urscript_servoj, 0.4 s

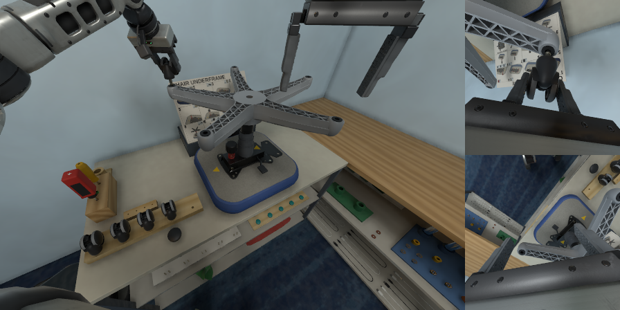R joints 134 25 -102 89 -50 98 -117, 395 -84 525, 0 0 -100, 0 100 0, 110. L joints 105 40 -85 60 81 -77 22, 658 323 469, 55 2 -84, -3 100 0, 47. Torso joints 477. Base. Head 10 44. Camera 121 14 614, 71 13 -69, 17 -98 0
servoj([2.3421, 0.4332, -1.7873, 1.5594, -0.8796, 1.7099, -2.0438]) # right
rq_move(0) # right
servoj([1.8317, 0.7029, -1.4918, 1.0533, 1.4057, -1.3466, 0.3900]) # left
rq_move(145) # left
set_torso([0.477])
set_base([0.000, 0.000, 0.0000])
set_head([0.1749, 0.7632])

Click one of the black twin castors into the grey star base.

servoj([1.8122, 0.7160, -1.4924, 1.0799, 1.3963, -1.3309, 0.4054]) # left
rq_move(169) # left
set_base([0.000, 0.000, -0.0002])
set_head([0.1763, 0.7631])
